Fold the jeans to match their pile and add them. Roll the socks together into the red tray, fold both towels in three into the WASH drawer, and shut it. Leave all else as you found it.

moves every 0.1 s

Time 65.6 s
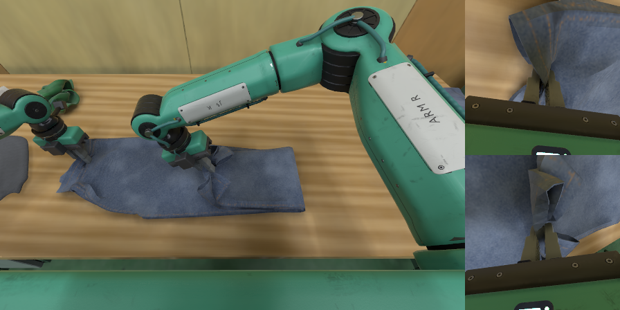C552 R486619328545589500589455501008e548541334 L386632345509600500600491501009e344566260 E500552

R494508499501500499500
R499502499
hold
hold
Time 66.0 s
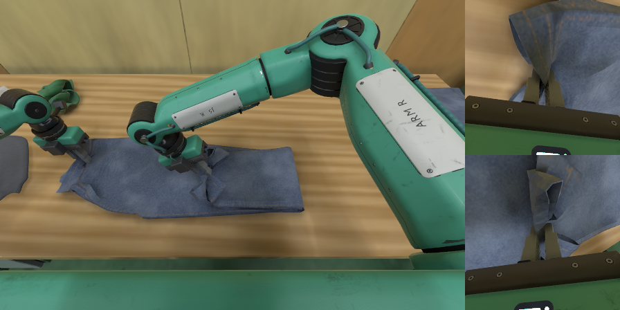C552 R483623328547588501588453500008e545542334 L386632345509600500600491501009e344566260 E500552

R500499499
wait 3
R499500499500500499532
R497500499500500498500
R496501500500500498500
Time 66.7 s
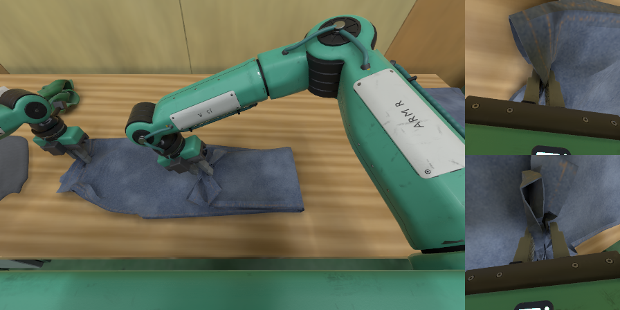C552 R482623327548588500588452500034e543542333 L386632345509600500600491501009e344566260 E500552

R497501500500500498500
R499500499
hold
hold
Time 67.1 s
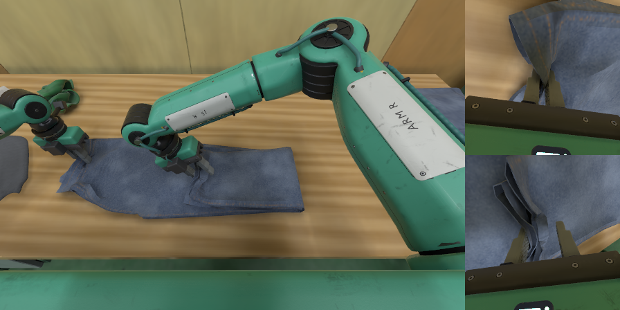C552 R482623327550587500587450500040e542543333 L386632345509600500600491501009e344566260 E500552

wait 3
R501500500
hold
hold
R501499499
hold
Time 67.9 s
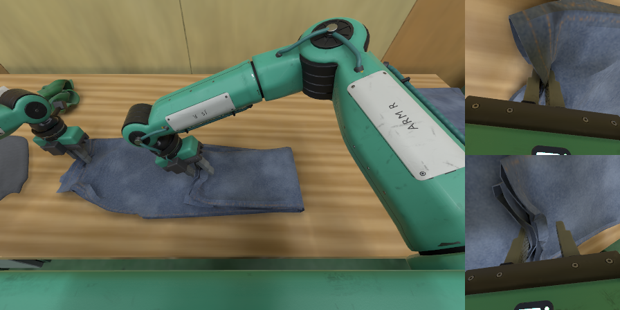C552 R482623328550587500587450500040e542543333 L386632345509600500600491501009e344566260 E500552

R494499499
R482499500
R468498499500500502500
R457496499500500504500
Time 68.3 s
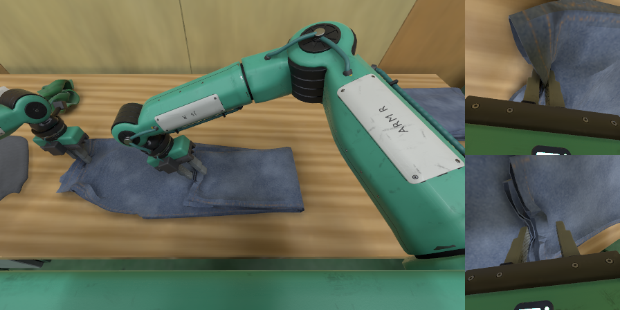C552 R477623328550587500587450500040e535544331 L386632345509600500600491501009e344566260 E500552

R459486499500499508500
R469470500500499512500
R489458500501500514500
R508455500501500514500
